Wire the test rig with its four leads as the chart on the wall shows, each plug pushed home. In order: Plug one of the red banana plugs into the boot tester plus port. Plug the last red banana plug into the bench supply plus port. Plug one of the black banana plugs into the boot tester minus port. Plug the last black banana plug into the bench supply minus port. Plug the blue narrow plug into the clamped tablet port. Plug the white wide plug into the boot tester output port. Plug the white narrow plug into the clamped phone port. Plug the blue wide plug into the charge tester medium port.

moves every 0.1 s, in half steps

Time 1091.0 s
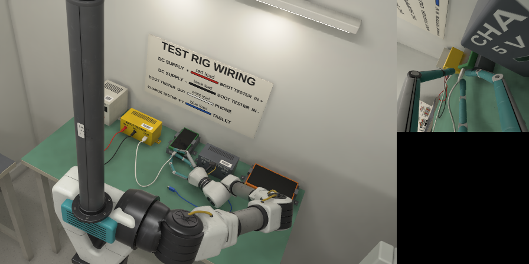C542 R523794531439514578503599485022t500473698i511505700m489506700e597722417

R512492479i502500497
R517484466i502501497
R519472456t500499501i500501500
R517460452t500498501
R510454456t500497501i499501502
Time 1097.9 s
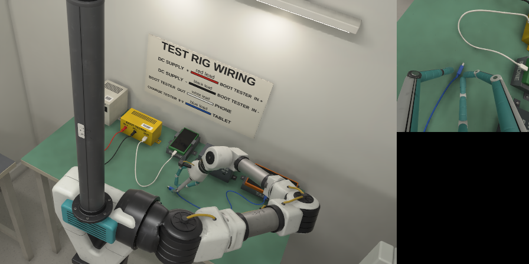C542 R527796491460589521548501588017t500469700i506504699m494504700e608705407

R483542506502502499500
R489534501
R496520500
hold
Rm499500500
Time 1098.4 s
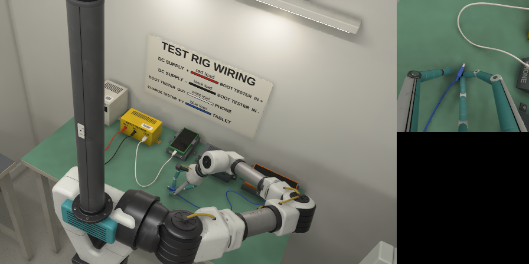C542 R526801491460589522549500587016t500469700i507503700m496503699e606708409

Rm498500501
Rm497501502
Rm496502503
Rt500503500i497499500m501500501
Rt500505500i495498500m502499501
Rt500505500
Rt500505500i496498499
Rt500505500
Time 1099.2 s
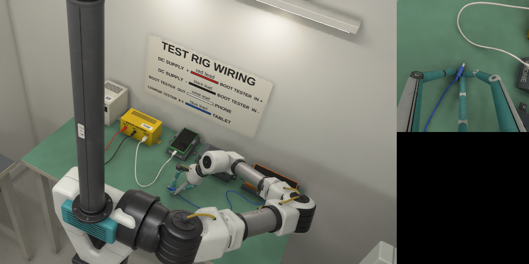C542 R526801492460589523549500587011t500475700i506502701m497502699e606708409

Rt500505500
Rt500505500
Rt500505500
R495500498t500505500
Rt500505498i490496496m507496497
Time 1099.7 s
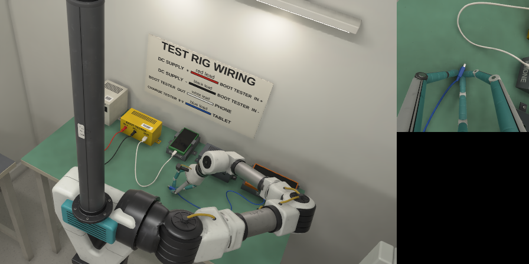C542 R526801492460589523549500587006t500482700i506502701m497502699e606708409

Rt500518493i474487487m522487488
Rt500529487i461479476m536479477
Rt500528488i460479475m537479477
Rt500520492i468483482m529483483
Rt500519493m528483484
